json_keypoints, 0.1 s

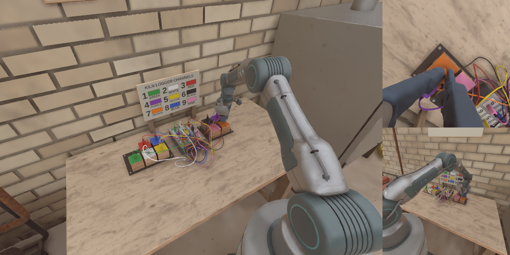R 677 -286 98, -1 4 -100, -41 91 4, 7. Base. Camera 45 324 760, 66 -40 -64, -54 -84 -3
{"arm": {"points": [677.9, -290.3, 217.5, 682.1, -298.1, 97.1, 671.2, -273.8, 98.1]}, "base": [0.0, 0.0, 0.000]}

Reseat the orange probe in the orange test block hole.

{"arm": {"points": [674.5, -288.3, 200.1, 676.3, -293.8, 79.9, 668.0, -275.2, 80.6]}, "base": [0.0, 0.1, 0.001]}
